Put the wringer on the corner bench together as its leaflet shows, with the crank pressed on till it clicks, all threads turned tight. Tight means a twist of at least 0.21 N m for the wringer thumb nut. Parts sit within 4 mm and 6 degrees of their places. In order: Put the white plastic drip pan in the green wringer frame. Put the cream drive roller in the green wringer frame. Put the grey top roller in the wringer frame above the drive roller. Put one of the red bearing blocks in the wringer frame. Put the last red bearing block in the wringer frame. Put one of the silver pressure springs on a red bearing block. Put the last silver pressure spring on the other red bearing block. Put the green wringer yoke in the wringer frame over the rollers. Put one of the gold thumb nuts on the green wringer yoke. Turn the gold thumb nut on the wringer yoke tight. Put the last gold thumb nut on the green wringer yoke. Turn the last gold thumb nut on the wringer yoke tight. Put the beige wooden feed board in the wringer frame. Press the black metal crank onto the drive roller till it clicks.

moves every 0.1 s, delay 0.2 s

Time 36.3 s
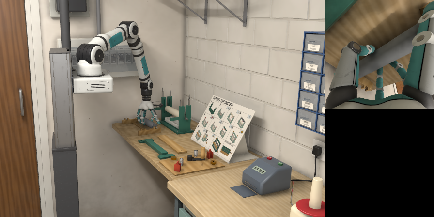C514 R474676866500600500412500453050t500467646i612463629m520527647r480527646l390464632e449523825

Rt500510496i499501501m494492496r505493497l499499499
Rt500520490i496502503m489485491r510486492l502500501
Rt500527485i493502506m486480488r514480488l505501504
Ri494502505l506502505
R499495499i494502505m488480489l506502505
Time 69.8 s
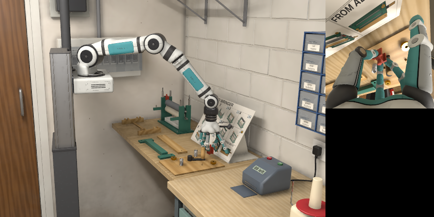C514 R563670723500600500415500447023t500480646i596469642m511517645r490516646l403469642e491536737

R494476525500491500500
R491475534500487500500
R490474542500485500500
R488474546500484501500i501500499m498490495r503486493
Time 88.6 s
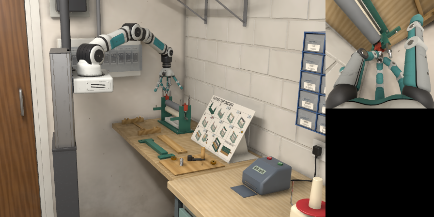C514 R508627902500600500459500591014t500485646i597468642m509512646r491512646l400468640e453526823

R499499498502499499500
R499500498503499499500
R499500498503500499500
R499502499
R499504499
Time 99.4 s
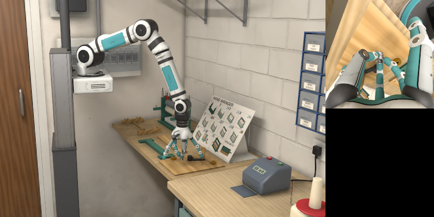C514 R525670699500600500483500599015t500486646i593470643m510513647r491514647l407470643e479518720

R502475535500498500500
R503475544500497500500
R503477549500497500500
R503478550500498500500
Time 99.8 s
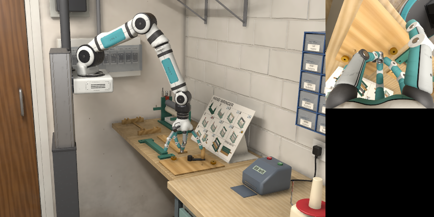C514 R526660708500600500482500598015t500486646i589471645m510513647r491514647l411471645e478509726

R503478550500498500500
R504478550501497500500
R504479551501497501500
R504479550500497500500
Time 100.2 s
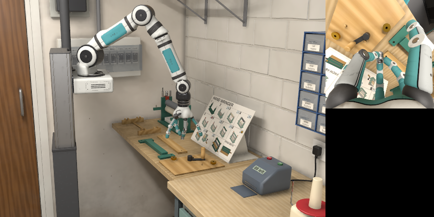C514 R528651730500600499478501598015t500486646i589471645m510513647r491514647l411471645e476500740

R503479550500497500500
R503479550501497500500
R504479550
R504479550501498500500
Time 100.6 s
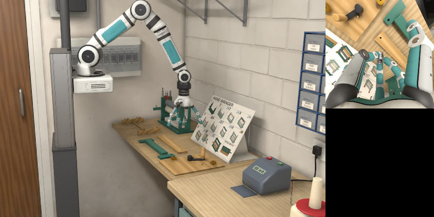C514 R529641753500600498473501596015t500486646i589471645m510513647r491514647l411471645e472494754

R504480550501497501500
R504480550501497501500
R504480550500497500500
R503480550500497500500t500510495m492493495r505490495
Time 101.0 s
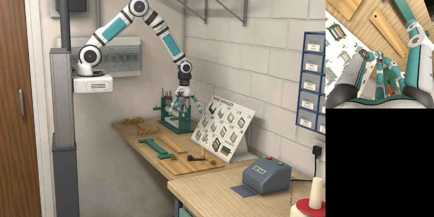C514 R531633776500600499470501595015t500486646i589471645m510513647r491514647l411471645e468491765

R503480550501497500500
R504481550501497500500
R504482550501497500500
R504484550501498500500
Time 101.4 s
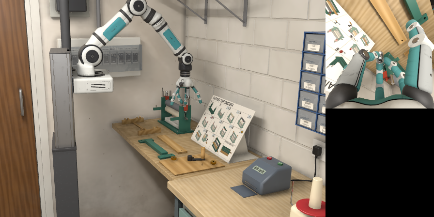C514 R533624799500600499466501594015t500486647i589471645m509513646r490513647l411471645e464490775

R504487550500498500500
R504494548500497500500
R503503544501497500500
R502513532
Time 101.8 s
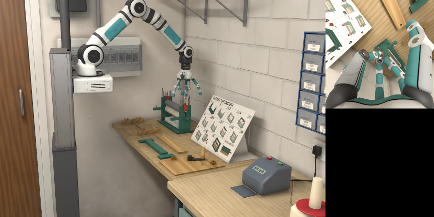C514 R535617822500600498462501593015t500486647i589471645m509513646r489513647l411471645e463493784

R501521518501499500500t500511494m494493495r507491494
R501521507
R500516501
R499508499
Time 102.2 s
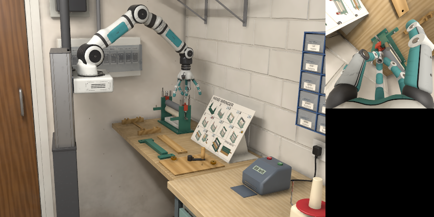C514 R536623837499600499459501591015t500486647i589471645m509513646r490513647l411471645e466501793

hold
hold
hold
hold
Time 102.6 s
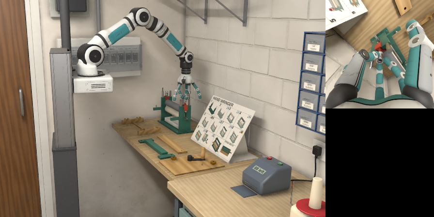C514 R536628838499600499459501591015t500486647i589471645m509513646r490513647l411471645e468504794

hold
R499498498
R499498497
hold
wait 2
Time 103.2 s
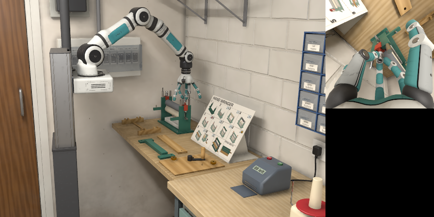C514 R536627838499600499459500591015t500486647i589471645m509513646r490513647l411471645e467504793

R499499498500500497500
R498500498501500495500
R498501498
R499502498
R500504498
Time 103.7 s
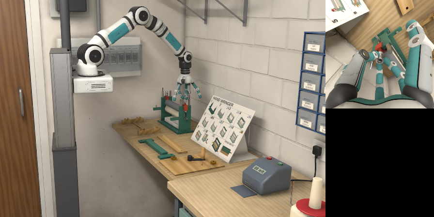C514 R536628838503600500459502591015t500486647i589471645m509513646r490513647l411471645e466502793

R499505499
R499505499
R499505499m495493495
R499504498
